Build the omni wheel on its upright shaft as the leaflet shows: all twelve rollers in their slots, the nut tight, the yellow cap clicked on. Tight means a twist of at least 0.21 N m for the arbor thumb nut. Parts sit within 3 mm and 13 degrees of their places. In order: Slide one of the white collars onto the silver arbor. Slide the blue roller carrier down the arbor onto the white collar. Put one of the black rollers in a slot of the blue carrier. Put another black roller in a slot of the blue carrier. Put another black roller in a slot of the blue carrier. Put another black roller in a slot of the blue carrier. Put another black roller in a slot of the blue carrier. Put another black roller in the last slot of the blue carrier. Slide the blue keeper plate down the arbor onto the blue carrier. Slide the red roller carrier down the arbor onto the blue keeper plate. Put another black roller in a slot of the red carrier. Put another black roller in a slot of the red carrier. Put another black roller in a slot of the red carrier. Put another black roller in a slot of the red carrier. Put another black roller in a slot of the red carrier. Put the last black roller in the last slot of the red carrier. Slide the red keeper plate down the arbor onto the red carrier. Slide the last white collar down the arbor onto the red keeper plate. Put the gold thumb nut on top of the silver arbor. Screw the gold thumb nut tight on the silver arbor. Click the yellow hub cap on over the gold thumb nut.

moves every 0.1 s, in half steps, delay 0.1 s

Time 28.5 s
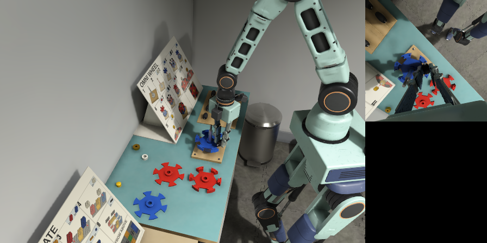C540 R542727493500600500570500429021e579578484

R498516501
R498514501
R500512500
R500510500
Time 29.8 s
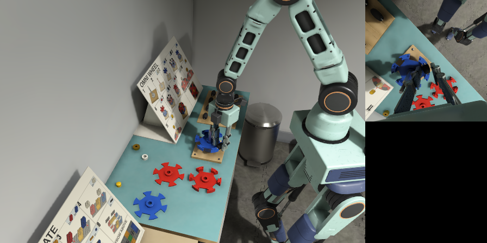C540 R542731493500600500570500429031e575580485

R506462506500496500500
R523466530500488500500
R537482557500480500500
R538502582499474498500
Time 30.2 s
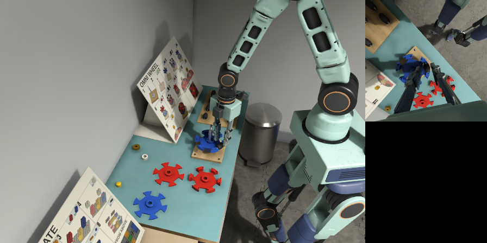C540 R545725495500600501573501432031e582576485

R531516593499472498500
R526522599500470500500
R521522600501470502500
R521522600500470500500
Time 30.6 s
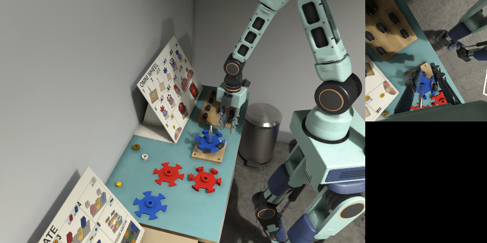C540 R552727515500600500586500449031e587579499

R520522598502472499500
R521522588503476501500
R517520574503480501500
R511518552502488499500
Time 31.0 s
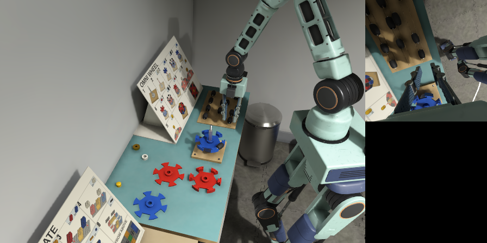C540 R557732536500600499595500468031e591585514

R507516531
R504510514
R500502504501500502500
hold
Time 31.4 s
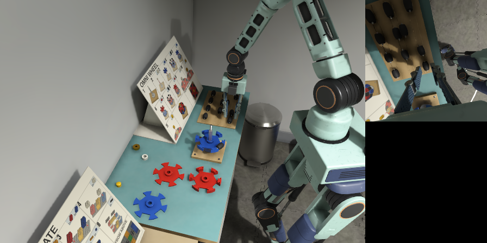C540 R559736544501600500596499473031e592589520

hold
R499514498
R499528498
R499528498
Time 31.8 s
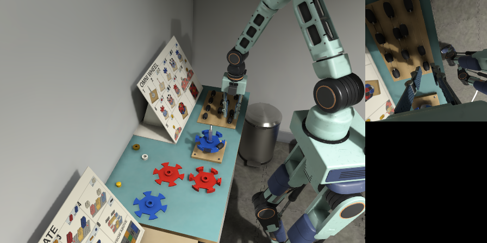C540 R559737544500600500596500473031e592589520

R499520498
R502512499
hold
R500500500
